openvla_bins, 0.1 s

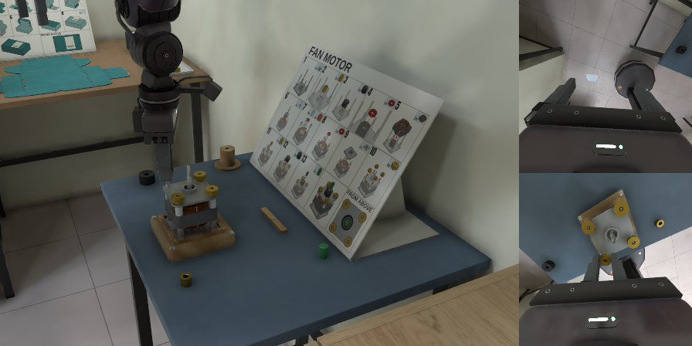R -161 -5 923, 0 89 45, 6 45 -89, 21. L -515 -357 1214, 0 89 45, 66 34 -67, 110. Base. Camera 546, 0 -89 -46

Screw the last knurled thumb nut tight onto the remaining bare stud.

128 130 129 128 128 128 0 128 128 128 128 128 128 255 128 128 128
